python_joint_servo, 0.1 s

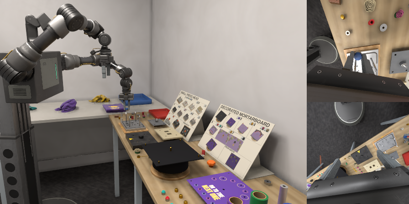R joints 134 -8 -108 87 -67 45 -173, 453 54 437, 0 0 -100, 0 100 0, 110. L joints 96 51 -119 90 -65 4 37, 521 441 122, 1 0 -100, 100 -3 1, 23. Torso joints 824. Base. Camera 772 -1367 611, -2 97 -23, 100 2 1
right.servo_j([2.347, -0.145, -1.884, 1.514, -1.169, 0.790, -3.013])
right.gripper.move(0.110)
left.servo_j([1.674, 0.893, -2.078, 1.566, -1.142, 0.062, 0.644])
left.gripper.move(0.023)
torso.move(0.824)
base.move(0.000, 0.000, 0.000)

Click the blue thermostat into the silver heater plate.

right.servo_j([2.343, -0.144, -1.884, 1.516, -1.167, 0.786, -3.012])
left.servo_j([1.686, 0.746, -2.050, 1.446, -1.185, 0.130, 0.678])
left.gripper.move(0.015)
torso.move(0.825)
